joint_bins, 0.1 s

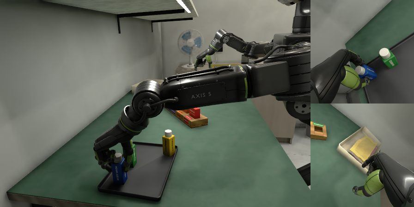R joints 66 69 -47 126 66 -87 49, 442 -284 149, 1 0 -100, 100 1 1, 41, tips 15 8 124, 15 85 125, 6 44 75, -10 40 66, -21 39 59. L joints 105 75 -117 61 109 -45 -16, 520 615 56, 1 0 -100, -100 -8 -1, 25, tips 15 -23 125, 24 -64 125, 7 -63 125, -10 -40 61, -21 -40 56. Torso joints 316. Base. Camera 237 1017 382, 36 -88 -32, -93 -36 -5

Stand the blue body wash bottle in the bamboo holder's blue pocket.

128 128 128 128 128 128 128 109 128 128 128 128 128 128 128 128 128 128 128 128 128 128 128 129 128 128 130 126 128 130 29 128 128 128 128 128 128 128 128 128 128 128 128 128 128 128 128 128 128 128
